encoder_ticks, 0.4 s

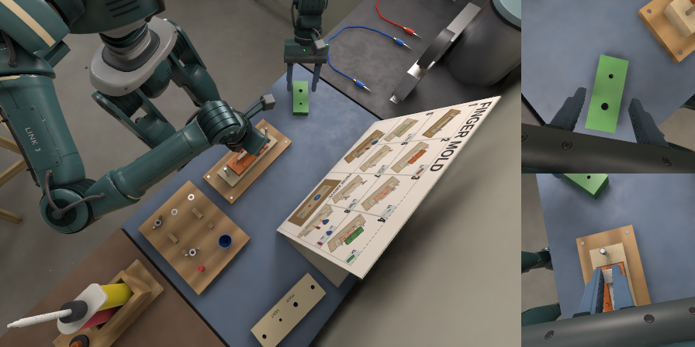R joints 47 40 -57 112 -110 79 -17, 425 -82 81, 9 43 -90, 97 -24 -1, 13. L joints 74 53 -96 111 -105 50 -3, 446 137 45, 20 -40 -89, -89 -45 0, 59. Torso joints 451. Base. Camera 594 -343 672, -18 29 -94, 87 49 -2
2585,2503,1405,3326,791,2943,1858,13,2886,2650,960,3312,857,2611,2010,59,451,0,0,2048

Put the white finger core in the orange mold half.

2582,2504,1396,3336,763,2937,1860,7,2886,2651,960,3312,857,2611,2009,59,451,0,0,2048
